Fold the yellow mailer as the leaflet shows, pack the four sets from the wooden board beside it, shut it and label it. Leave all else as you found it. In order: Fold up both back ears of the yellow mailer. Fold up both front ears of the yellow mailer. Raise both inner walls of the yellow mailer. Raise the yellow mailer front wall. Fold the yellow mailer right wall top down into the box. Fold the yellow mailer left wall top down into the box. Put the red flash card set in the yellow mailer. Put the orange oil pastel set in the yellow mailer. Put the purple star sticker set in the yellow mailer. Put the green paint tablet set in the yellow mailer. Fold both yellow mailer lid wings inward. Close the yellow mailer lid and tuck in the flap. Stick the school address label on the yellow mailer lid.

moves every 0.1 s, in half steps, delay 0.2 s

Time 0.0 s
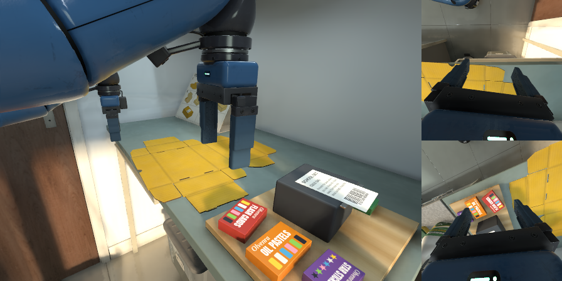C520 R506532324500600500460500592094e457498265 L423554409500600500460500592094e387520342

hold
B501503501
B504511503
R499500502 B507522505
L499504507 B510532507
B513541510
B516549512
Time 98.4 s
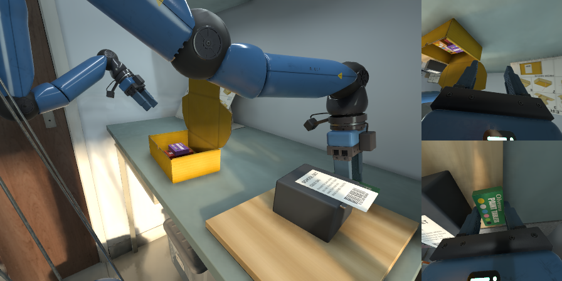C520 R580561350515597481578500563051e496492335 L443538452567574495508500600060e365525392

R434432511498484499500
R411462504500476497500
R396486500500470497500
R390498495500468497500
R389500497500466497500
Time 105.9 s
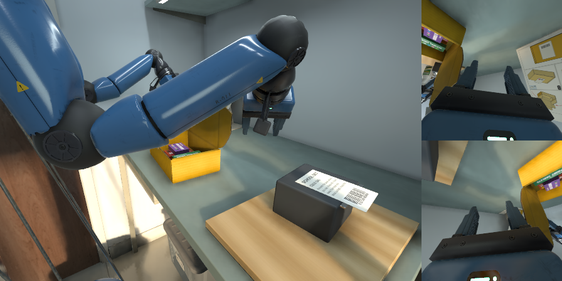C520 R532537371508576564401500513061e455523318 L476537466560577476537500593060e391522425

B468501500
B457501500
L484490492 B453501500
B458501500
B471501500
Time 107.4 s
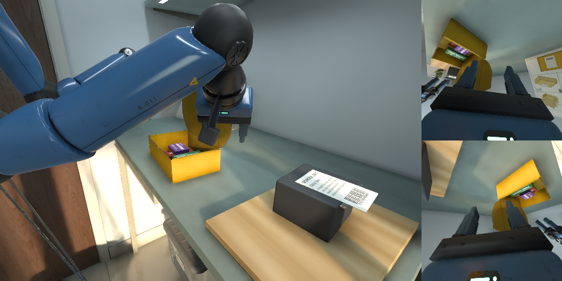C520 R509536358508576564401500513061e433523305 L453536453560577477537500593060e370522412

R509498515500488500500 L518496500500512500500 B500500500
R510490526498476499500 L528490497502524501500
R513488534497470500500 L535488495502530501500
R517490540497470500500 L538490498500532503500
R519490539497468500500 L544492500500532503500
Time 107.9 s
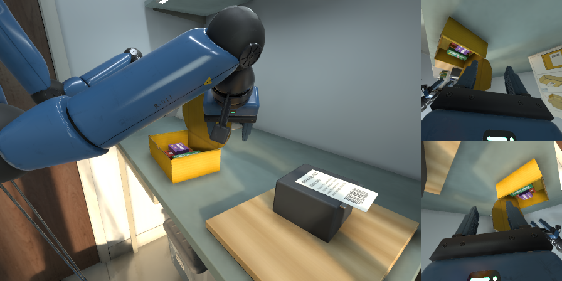C520 R512536361503577564400500504061e438521307 L458536454557577472545500589060e373520416

R521492538497468500500 L544492500502530501500
R518492535497472500500 L537492499503528503500
R513490529498476499500 L531490497502526501500
R506492515498484499500 L517492498500516500500
hold
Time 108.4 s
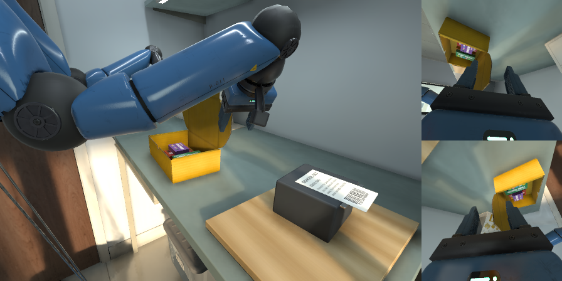C520 R517534372484578560403499475061e453513314 L469534453545579457569500573060e387512426

L498498499
L498498499
hold
hold
hold
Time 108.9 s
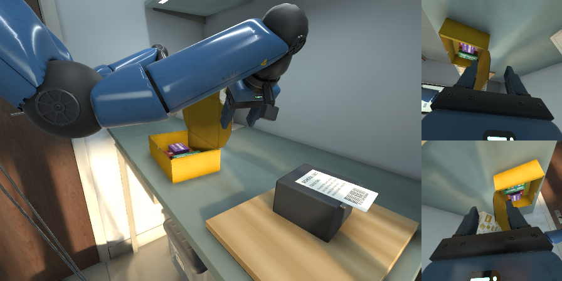C520 R517533374480579558405500468061e456510316 L471533453542579454574500567060e390509428

R502502501
hold
hold
hold
R486498520500494500488 L509500479502506501489
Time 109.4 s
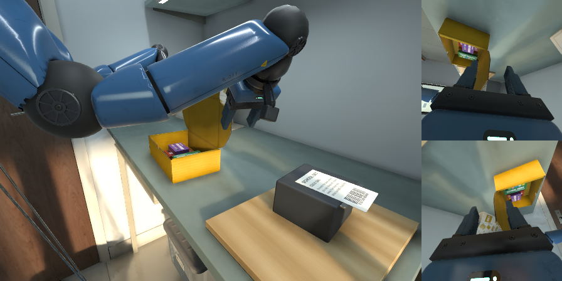C520 R518534374480579558405500468061e456510316 L471533453542579454574500568060e390509428

R475498539499488502479 L520500460500510503480
R474500544499488502500 L523500457499510502500
R478500536499490502500 L518500466499508502500
R485498521 L509498479499506502500
hold
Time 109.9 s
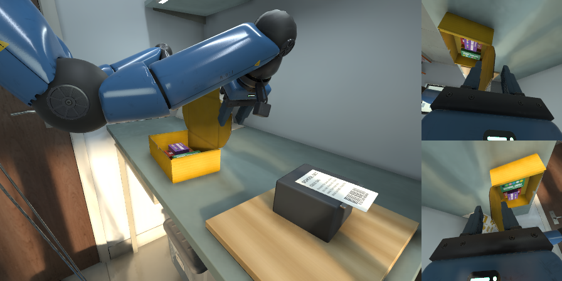C520 R513534381475579556408499461040e456510319 L475533445538579452578501563040e392509426

hold
R498500499502500501460 L498500499500500500460
R500500500
L500500500
hold
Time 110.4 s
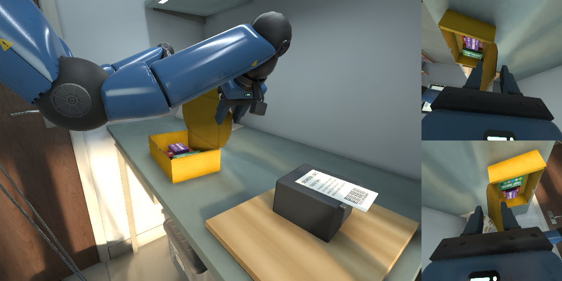C520 R512533383474579556408498460040e456509320 L475533444536579451579502561040e394508425

hold
hold
hold
hold
hold
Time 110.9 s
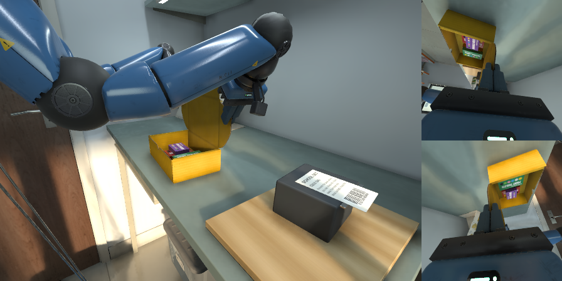C520 R512533383474579556408498460006e456509320 L475533444536579451579502561005e394508425

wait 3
R500498500
hold
hold
R494496498500512497500 L495502496501486498500
R490498497501524496500 L491502492503474497500
R485498496501532498500 L488502490501466498500
R485498496500536500500 L490502490500464500500
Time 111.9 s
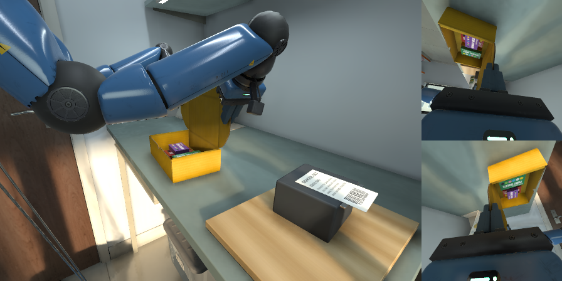C520 R511533383478579557406499466006e455510320 L475533443540579453575501566002e392510424

R486500499500538500500 L493502489500462500500
R487500500500538500500 L493502489502462501500
R487500503500538500500 L495502488500462503500
R487500503500538500500 L496502489499462502500
R486500504500538500500 L497502487500462500500
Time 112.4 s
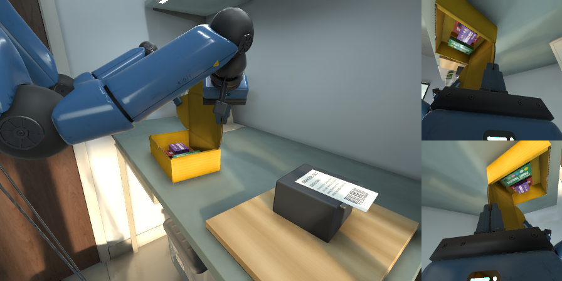C520 R508533382500579561400500500006e442518316 L472533441554579470548500588002e382518415

R486500504500538500500 L497502487500462500500
R486500507500536500500 L499502486499462502500
R488502508500536500500 L499502486499462502500
R488502508502536501500 L501502486500464500500
R488500508502538501500 L501502486500464500500
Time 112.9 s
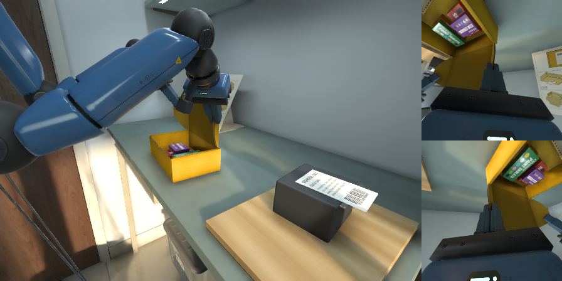C520 R504533382522579557406500535006e431522313 L471533438561579492513500599002e375522406

R490500510500538500500 L501502486499464502500
R490500510501536498500 L503502487499464502500
R488500511501536498500 L504502485499462502500
R488500511500538500500 L504502485500462500500
R488502508503536497500 L500504484501466496500
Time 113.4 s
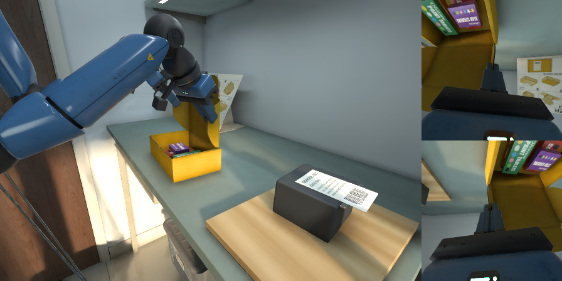C520 R502533384540579547425500566005e423524312 L472533434560579514477500597002e371524400

R485504506506532489500 L496508483503468490500
R480508502511528483500 L492510481507472482500
R476510498515524479500 L485514480511478478500
R474514494519514474500 L481516482512486473500
R476518488518508471500 L479520485514492470500
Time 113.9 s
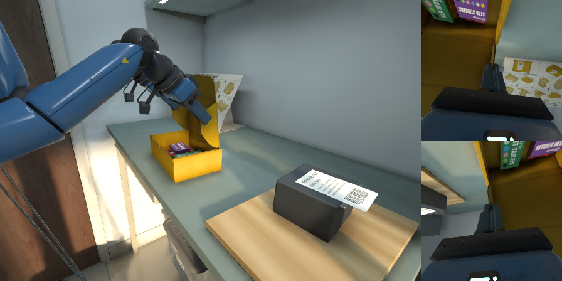C520 R498534385560572536449500586003e416525310 L471534430560571536449500586002e365525395

R477522487518504468500 L479522485517496470500
R480522486518502468500 L477524487517498470500
R480524486518500468500 L479526488517500470500
R483526486518500468500 L479526491517500470500
R485526487517502470500 L482526490517500470500
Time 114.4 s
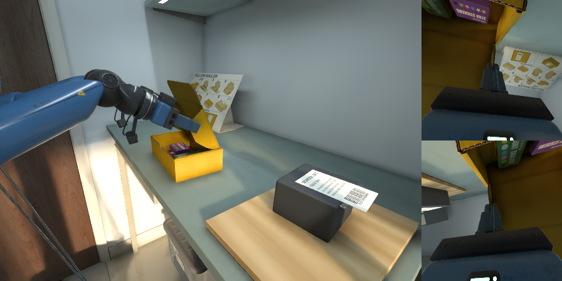C520 R491539382579544543453497588002e402526293 L465539426575544549445502583002e344526391

R486526489516502471500 L484528492516498471500
R489526491516502474500 L485528493514498473500
R491524495515500476500 L489526494515500476500
R493516496510500485500 L494518495510500485500
hold
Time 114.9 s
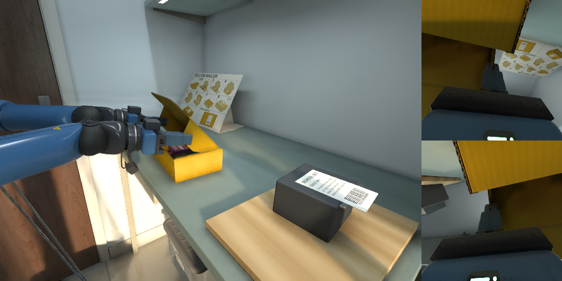C520 R487546380586514548452496588002e398525283 L461546424583514554445504584002e333525391

hold
R500500500
L498502499499502502510
hold
L498502499500500500514
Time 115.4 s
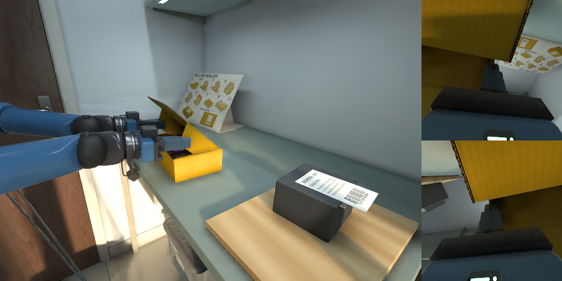C520 R487547379587509548452496588002e398525283 L460547424584508554446504584002e333525392

L494500495
L488498493499500502517
L479492488492500509500
L468486482488500518506
L461480478488502527500
